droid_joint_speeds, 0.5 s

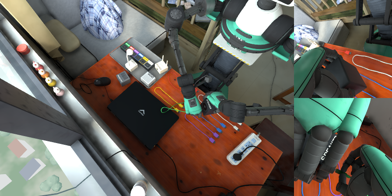R joints 99 20 -100 77 111 -43 -5, 545 89 99, -22 16 -96, 54 84 1, 0, tips 17 35 106, 19 53 108, 6 45 62, -10 44 56, -22 42 51. L joints 96 44 -86 86 124 -88 -86, 478 129 147, 1 0 -100, 61 79 0, 59, tips 16 -10 124, 21 -84 125, 4 -84 125, -13 -83 122, -27 -82 109. Torso joints 211. Base. Camera 906 104 878, -26 -31 -91, -71 70 -3

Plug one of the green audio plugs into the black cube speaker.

[0.01, 0.00, -0.01, 0.03, -0.01, 0.01, 0.04, 0.99, 0.000, 0.000, 0.000, 0.000, 0.000, 0.000, 0.000, 0.000, 0.000, 0.000, 0.000, 0.000, 0.000, 0.000, 0.000, 0.00, 0.00, 0.00, 0.00, 0.00, 0.00, 0.00, 0.54, 0.000, 0.000, 0.000, 0.000, 0.000, 0.000, 0.000, 0.000, 0.000, 0.000, 0.000, 0.000, 0.000, 0.000, 0.000, 0.000, 0.000, 0.000, 0.000]
